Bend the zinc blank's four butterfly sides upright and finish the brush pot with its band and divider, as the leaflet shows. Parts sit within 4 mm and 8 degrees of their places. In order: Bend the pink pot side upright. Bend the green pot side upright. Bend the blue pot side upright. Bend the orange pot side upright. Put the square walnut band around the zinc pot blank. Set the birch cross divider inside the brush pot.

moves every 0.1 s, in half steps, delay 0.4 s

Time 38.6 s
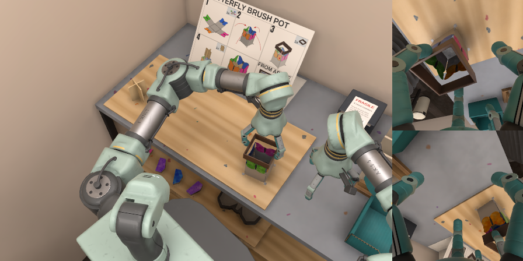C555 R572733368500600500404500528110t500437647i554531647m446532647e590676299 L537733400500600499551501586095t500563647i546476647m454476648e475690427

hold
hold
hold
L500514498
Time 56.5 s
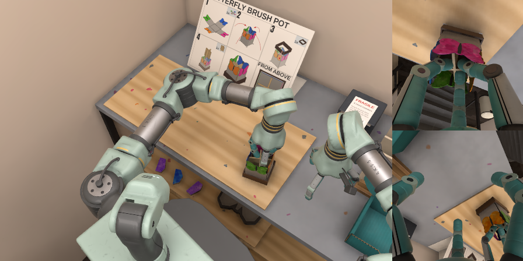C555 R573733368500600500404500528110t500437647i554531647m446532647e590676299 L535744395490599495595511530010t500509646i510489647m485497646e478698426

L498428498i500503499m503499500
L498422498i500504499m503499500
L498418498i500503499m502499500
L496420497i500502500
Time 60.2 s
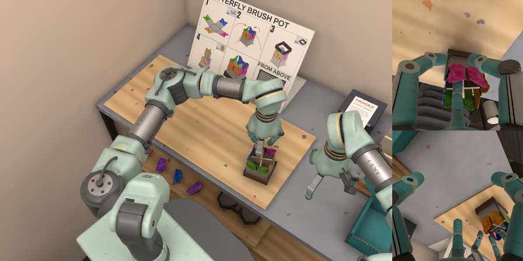C555 R572733368500600500404500528110t500437647i554531647m446532647e590676299 L536745407500600500598500522038t500527646i523487647m477487646e471699430

hold
L498482498
L499468496
L500454490500496502500
L502452480497490504500
L505464462496478509500
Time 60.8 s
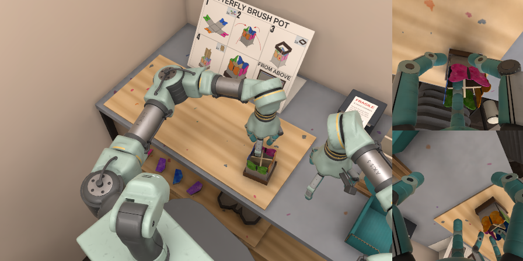C555 R572733368500600500404500528110t500437647i554531647m446532647e590676299 L535745407500600500598500522038t500527646i523487647m476487647e470699430

L506478444495470513500
L507490440495466513500
L506496444495470513500
L503498464
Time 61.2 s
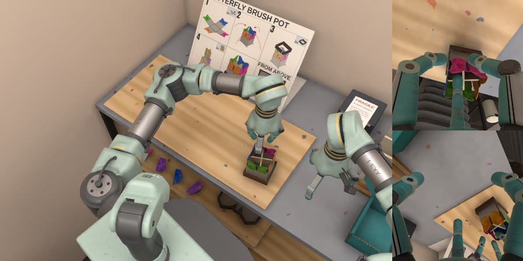C555 R572733368500600500404500528110t500437647i554531647m446532647e590676299 L536739406499600500597501523038t500527646i523487647m476487647e471695429

L500500480499490506500
L498498491500496502500
hold
hold
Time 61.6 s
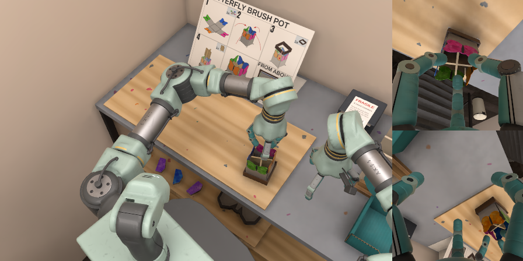C555 R573733368500600500404500528110t500437647i554531647m446532647e590676299 L537737398493600496592508539038t500527646i523487647m477487647e478694426

hold
Lt500519501i493504500m507504500
Lt500524502
Lt500522501
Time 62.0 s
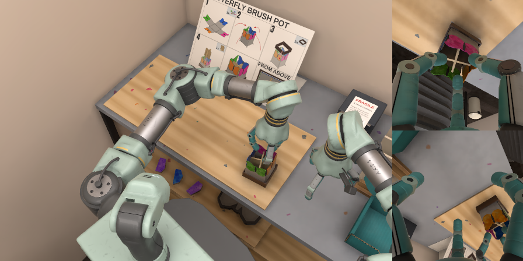C555 R572733368500600500404500528110t500437647i554531647m446532647e590676299 L537737395490599495590511543038t500527646i523487647m477487647e480694425

Lt500518498
Lt500510499
Lt500504499
hold
hold
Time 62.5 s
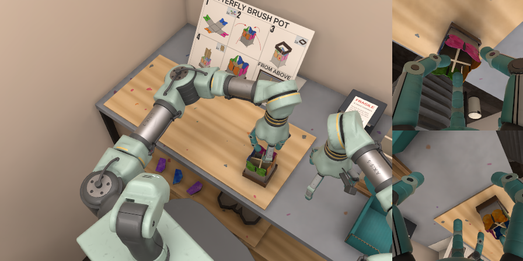C555 R572733368500600500404500528110t500437647i554531647m446532647e590676299 L537737395491599495590511543044t500549648i518490647m482490647e480694425

hold
L499500494500508500500
L500502490500516500500
L500510488
L500516492500510500500
L499522496
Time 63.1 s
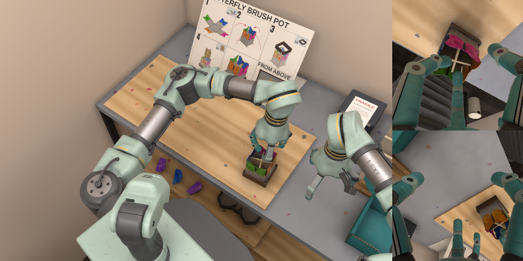C555 R572733368500600500404500528110t500437647i554531647m446532647e590676299 L537737395491599495590511543048t500558647i517490647m483491647e480694425

L498526498
L498524500
L498522500
L498516500500502500500
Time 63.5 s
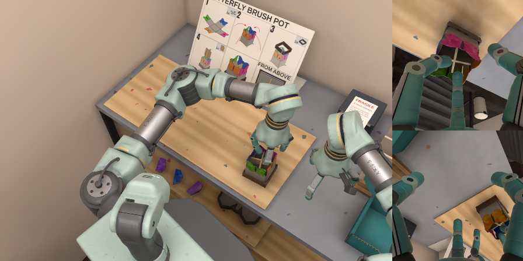C555 R572733368500600500404500528110t500437647i554531647m446532647e590676299 L537739394490599496593511536048t500558647i517490647m483491647e480695425

L498512498500506500500
L498508498500516498500i502500500
L499504496500526498500i504500501m500500499e502504498
L499502496500534498500i505500501
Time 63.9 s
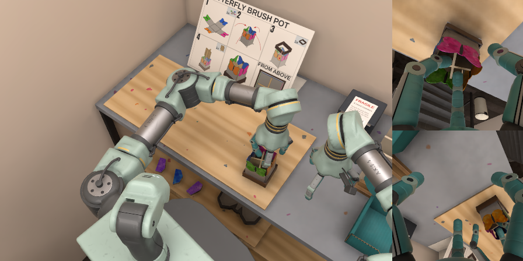C555 R572733368500600500404500528110t500437647i554531647m446532647e590676299 L537743394490599496593511536048t500558647i516490647m483491647e480698425

L499500496500538500500i506500502
L499498496500540500500i506501502m499499501
L499498496500538500500i504503501m498498502
L497498495500530500500i501505499m497497502
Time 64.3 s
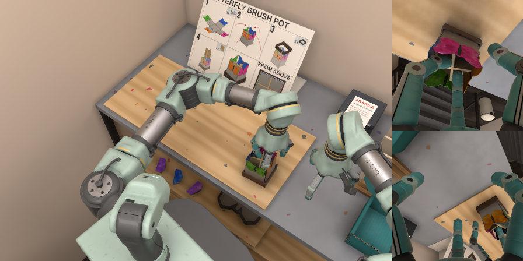C555 R572733368500600500404500528110t500437647i554531647m446532647e590677299 L537744394490599497596510526047t500558647i516490647m484491646e481698425

L497498495500520500500i496506497m496496502
L498498498500504498500i493507496
L498496500500490498500i490506495
L498496500500480498500
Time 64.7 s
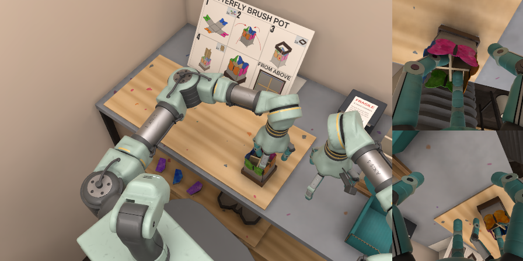C555 R572733368500600500404500528110t500437647i554531647m446532647e589677299 L537744393489599499599511508050t500558647i521489648m484491647e481696424

L498494502500474500500
L498496500500480500500
L498496500
Li508492505m504503498
